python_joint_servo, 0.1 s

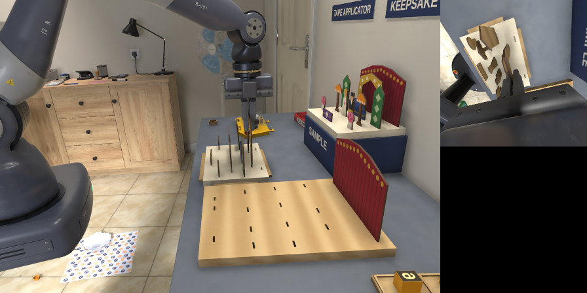R joints -7 43 74 -1 64 -66, 569 58 107, -1 -2 -100, 96 -28 0, 2. Torso joints 462. Base. Camera 312 -594 336, 25 89 -37, 95 -29 -7
arm.servo_j([-0.118, 0.742, 1.284, -0.015, 1.122, -1.159])
arm.gripper.move(0.002)
torso.move(0.462)
base.move(0.000, 0.000, 0.000)

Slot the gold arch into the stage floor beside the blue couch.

arm.servo_j([-0.118, 0.746, 1.285, -0.016, 1.118, -1.159])
arm.gripper.move(0.000)
